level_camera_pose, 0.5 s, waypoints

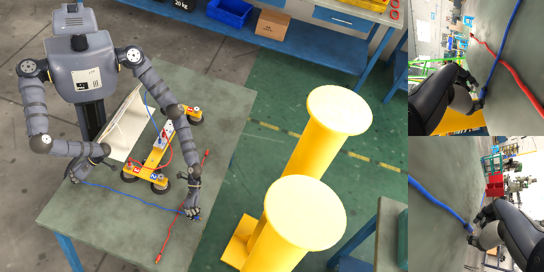R -465 1633 986, -58 79 19, -37 -5 -93, 16, tips 16 25 124, 15 68 126, 7 43 74, -10 40 66, -21 39 59. L 134 1633 813, 43 81 -39, 53 12 84, 15, tips 15 -26 124, 15 -68 126, 7 -43 74, -10 -41 65, -21 -39 59. Base. Camera 2478, 8 78 62, 99 -11 0
R384908497442579519463495407016t500500500i500500500m500500500r500500500l500500500 L534908453543581461553512584015t500500500i500500500m500500500r500500500l500500500 B500500500

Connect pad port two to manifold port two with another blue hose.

R384912497442580518463495407016i501499500 L534912453544581461553512584015t501501501l500500499
